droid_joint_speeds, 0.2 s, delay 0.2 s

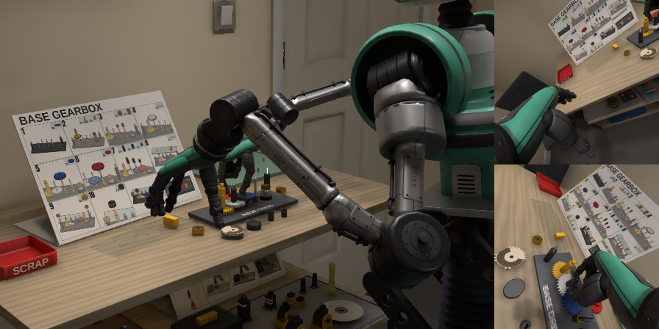R joints 83 26 -93 93 48 -50 47, 542 41 64, 2 3 -100, 83 56 3, 10, tips 15 29 124, 16 65 125, 7 42 70, -10 41 61, -21 40 55. L joints -21 33 58 134 63 -91 -8, 315 456 174, 0 0 -100, -100 0 0, 96, tips 15 12 123, 21 -106 124, 4 -106 125, -13 -107 122, -28 -104 102. Torso joints 232. Base. Camera -413 1284 580, 57 -77 -28, -80 -59 0

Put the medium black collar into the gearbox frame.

[0.14, 0.19, 0.06, 0.44, 0.08, -0.24, 0.09, 0.87, 0.000, 0.000, 0.000, 0.000, 0.000, 0.000, 0.000, 0.000, 0.005, 0.000, 0.000, 0.007, -0.002, -0.002, 0.007, 0.01, 0.01, 0.01, 0.01, 0.01, -0.01, 0.01, 0.00, 0.000, 0.000, 0.000, 0.000, 0.000, 0.000, 0.000, 0.000, 0.000, 0.000, 0.000, 0.000, 0.000, 0.000, 0.000, -0.005, 0.000, 0.000, 0.00]
